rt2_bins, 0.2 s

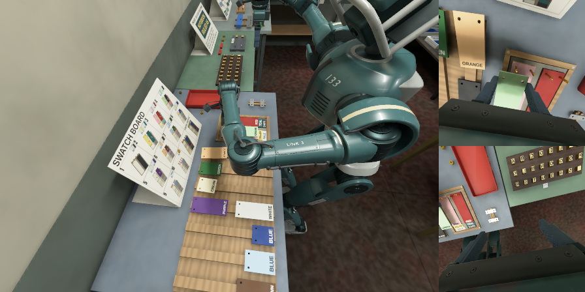R 333 -377 1088, 0 -1 -100, -1 -100 1, 110. L 428 -10 864, -1 1 -100, -1 -100 -1, 57. Base. Camera 361 584 1515, 12 -60 -79, -99 -13 -5

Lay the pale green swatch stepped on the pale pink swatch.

0 128 128 128 128 128 128 0 126 113 128 128 128 128 148 128 128 128
